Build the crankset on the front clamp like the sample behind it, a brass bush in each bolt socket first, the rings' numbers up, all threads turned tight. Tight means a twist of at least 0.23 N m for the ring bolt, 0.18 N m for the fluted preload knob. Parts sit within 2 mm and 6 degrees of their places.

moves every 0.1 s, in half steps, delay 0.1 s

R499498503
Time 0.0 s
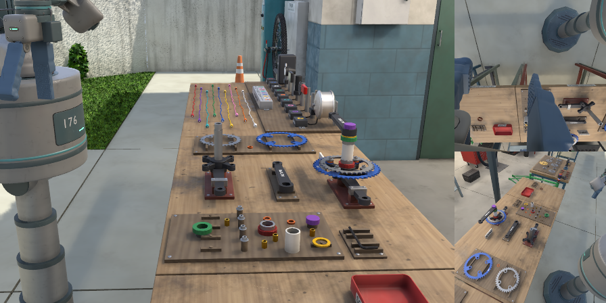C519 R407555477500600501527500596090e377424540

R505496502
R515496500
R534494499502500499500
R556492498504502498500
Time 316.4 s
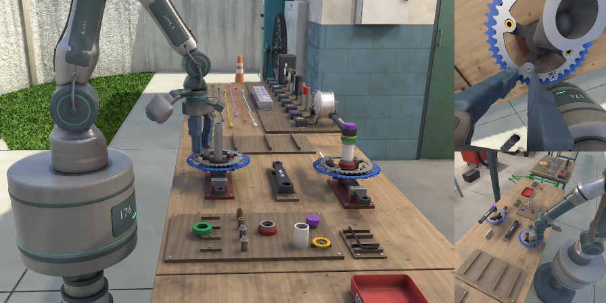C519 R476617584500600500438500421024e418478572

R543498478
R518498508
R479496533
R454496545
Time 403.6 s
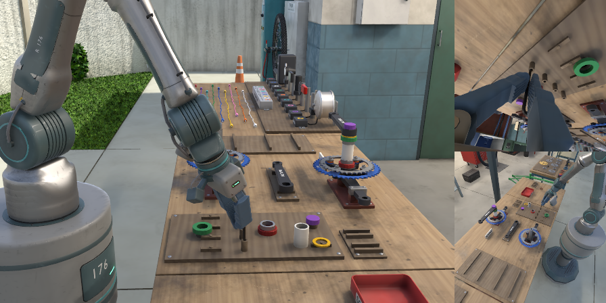C519 R503619469535591521448500585004e429483479

R511494511
R508494510
hold
R501496502
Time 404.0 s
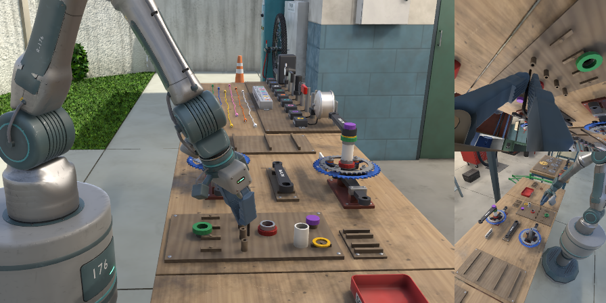C519 R506618471534592521448500585004e430483479

hold
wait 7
R496498500
R493500499
R490500498
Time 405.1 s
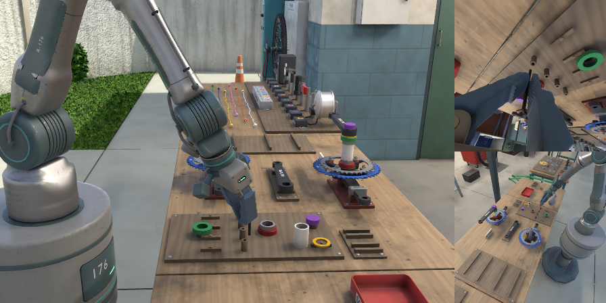C519 R506618471535591521448500585004e430483480

R490500496
R490502496
R490502498
R493502499
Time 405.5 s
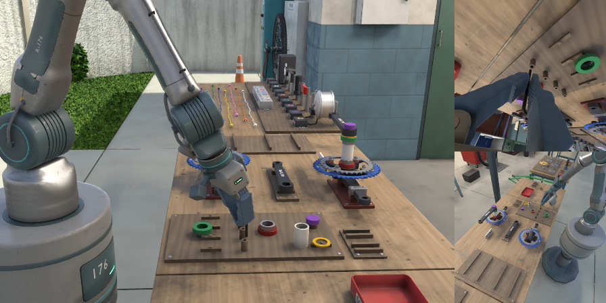C519 R504618470535591521448500585004e429483479

R493502499
R496504500
R497504499
R498504501
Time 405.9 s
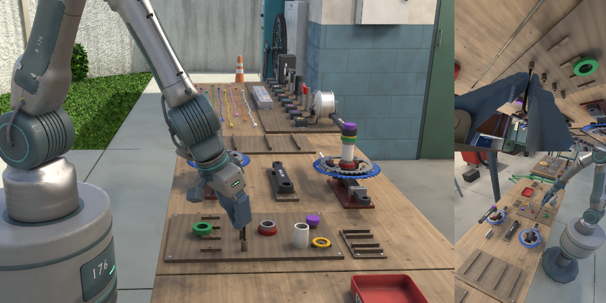C519 R503619470535591521448500585004e429483479

R498502501
R498498501
hold
hold
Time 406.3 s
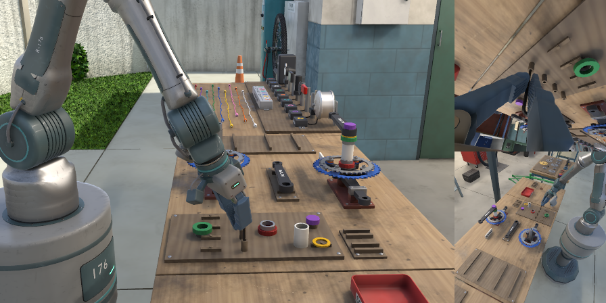C519 R503620470535591521448500585004e430483478

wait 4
R498496501
R498494501
R498494501
hold
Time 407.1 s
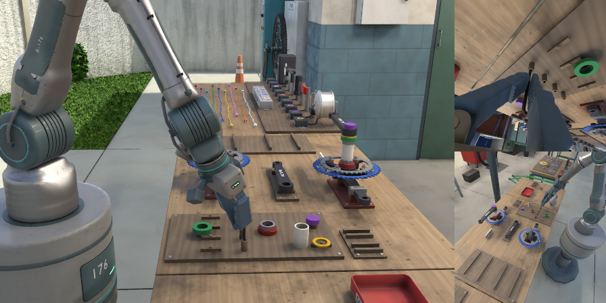C519 R503620470535591521448500585004e430483478

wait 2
R498500501
R498502501
R498504501
hold
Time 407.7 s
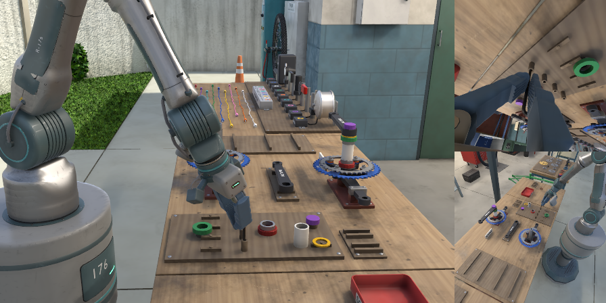C519 R503620470535591521448500585004e430483478

R498498501
hold
hold
hold
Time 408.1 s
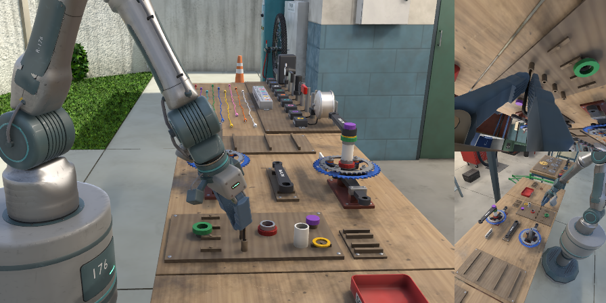C519 R503620470535591521448500585004e430483478

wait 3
R499498503
R498498505
R497498503
R496498502
R497498499
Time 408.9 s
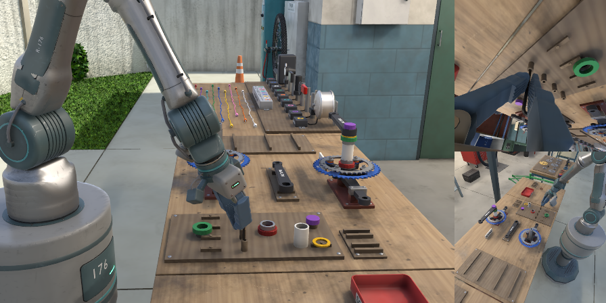C519 R503620470535591521448500585004e430483479

R497498497
hold
R499498498
hold
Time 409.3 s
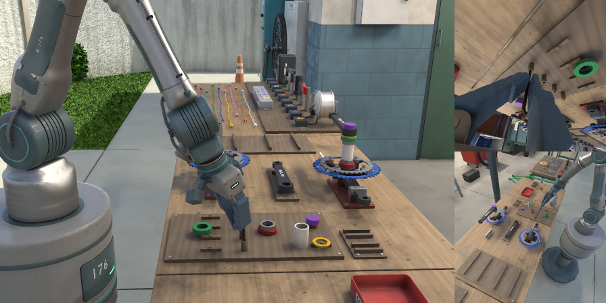C519 R503620470535591521448500585004e430483478

R502498499
R503498501
hold
R500498504
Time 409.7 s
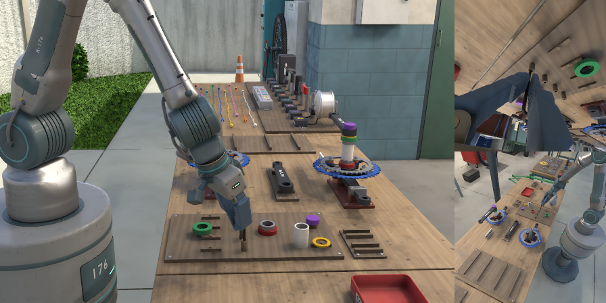C519 R503620469534591521448500585004e430483478

R498498505
R498498505
R495498504
R494498502
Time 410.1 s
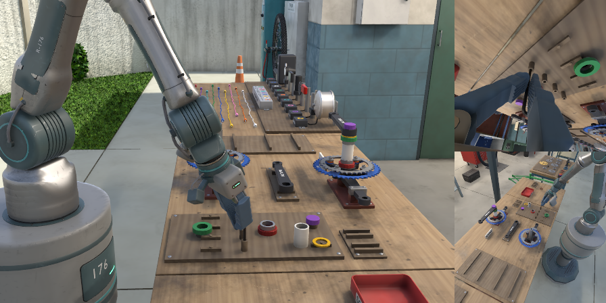C519 R504620470535591521448500585004e430483478

R494498500
R495498498
R496498495
R498498496
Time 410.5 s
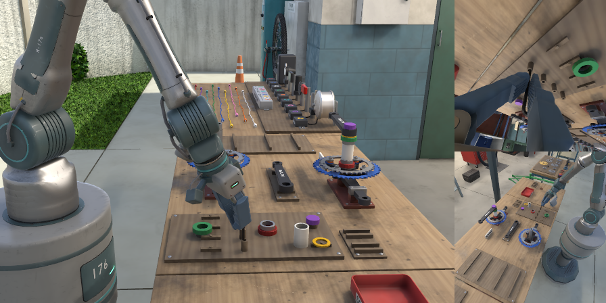C519 R503620470535591521448500585004e430483479

R500498496
R501498497
R502500499
R502500504
